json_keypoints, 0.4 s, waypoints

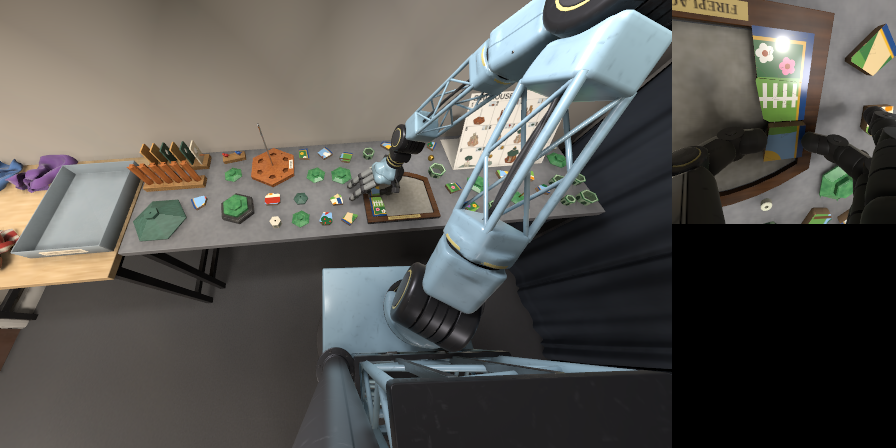R 537 24 31, -3 23 -97, -7 97 24, 37, tips 0 -31 158, 30 101 173, 0 30 160, -30 101 173. Base. Head -2 63. Camera 3 201 802, 45 -1 -89, -3 -100 0
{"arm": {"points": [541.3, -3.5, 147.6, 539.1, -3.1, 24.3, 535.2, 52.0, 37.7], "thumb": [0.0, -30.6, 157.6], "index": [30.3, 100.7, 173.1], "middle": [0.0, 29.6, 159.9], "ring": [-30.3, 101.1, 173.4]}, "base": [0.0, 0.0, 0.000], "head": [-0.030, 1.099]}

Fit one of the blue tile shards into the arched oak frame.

{"arm": {"points": [540.4, -2.6, 142.1, 537.8, 4.9, 20.5, 534.8, 45.8, 30.4], "thumb": [0.0, -28.5, 157.0], "index": [30.3, 100.8, 173.1], "middle": [0.0, 24.8, 158.2], "ring": [-30.3, 100.7, 173.6]}, "head": [-0.028, 1.099]}
